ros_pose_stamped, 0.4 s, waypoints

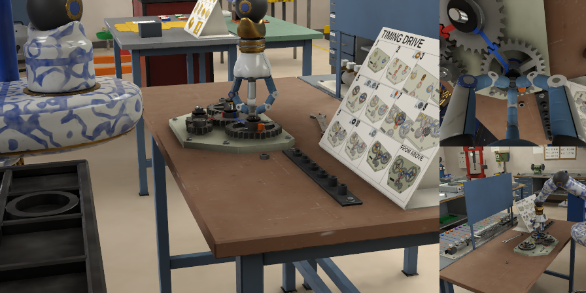R 491 55 67, 0 0 -100, 66 -75 0, 14, tips 0 -15 132, 13 7 132, -13 7 132. Base. Camera 71 -1472 452, 21 94 -28, 97 -22 -3
pose: {position: {x: 0.4913, y: 0.0551, z: 0.0665}, orientation: {x: -0.935, y: -0.354, z: -0.002, w: 0.001}}
gripper: {position: 0.0136}
thumb: {thumb_x: 0.0000, thumb_y: -0.0148, thumb_z: 0.1319}
index: {index_x: 0.0126, index_y: 0.0074, index_z: 0.1320}
middle: {middle_x: -0.0132, middle_y: 0.0070, middle_z: 0.1318}
base: {forward: 0.0000, left: 0.0000, turn_left: 0.000}

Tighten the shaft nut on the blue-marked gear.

pose: {position: {x: 0.4914, y: 0.0555, z: 0.0665}, orientation: {x: -0.995, y: 0.096, z: -0.002, w: 0.000}}
gripper: {position: 0.0000}
thumb: {thumb_x: 0.0000, thumb_y: -0.0094, thumb_z: 0.1281}
index: {index_x: 0.0046, index_y: 0.0027, index_z: 0.1261}
middle: {middle_x: -0.0051, middle_y: 0.0031, middle_z: 0.1262}
